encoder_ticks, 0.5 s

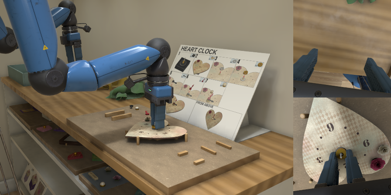R joints 22 4 100 0 -104 9, 432 -355 60, 0 0 -100, 51 86 0, 19. L joints 1 29 88 3 -113 160, 601 212 192, 7 -5 -100, -35 -94 3, 94. Torso joints 780. Base. Camera -329 -886 384, 77 58 -25, 60 -80 -1
2293,2091,3186,2048,866,2148,19,2059,2375,3052,2085,760,3872,94,780,0,0,2048

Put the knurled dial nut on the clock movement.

2305,2080,3198,2048,866,2842,14,2059,2375,3051,2085,760,3872,94,780,0,0,2048
